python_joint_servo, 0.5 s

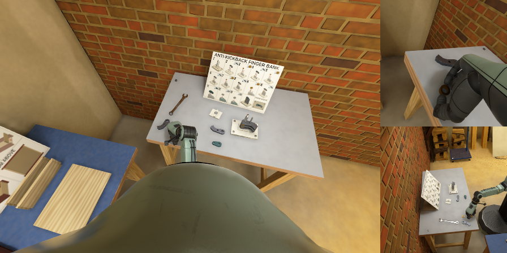R joints -5 1 96 21 -64 -21, 561 139 838, -5 15 -99, 90 43 2, 17, tips 22 31 129, 23 82 131, 8 52 89, -13 48 80. Torso joints 743. Base. Camera 99 4 1709, 53 3 -85, 5 -100 0
arm.servo_j([-0.090, 0.024, 1.678, 0.372, -1.125, -0.365])
arm.gripper.move(0.017)
arm.move_thumb(0.022, 0.031, 0.129)
arm.move_index(0.023, 0.082, 0.131)
arm.move_middle(0.008, 0.052, 0.089)
arm.move_ring(-0.013, 0.048, 0.080)
torso.move(0.743)
base.move(0.000, 0.000, 0.000)

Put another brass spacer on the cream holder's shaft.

arm.servo_j([-0.091, 0.027, 1.664, 0.373, -1.115, -0.369])
arm.gripper.move(0.008)
arm.move_thumb(0.022, 0.035, 0.129)
arm.move_index(0.024, 0.073, 0.131)
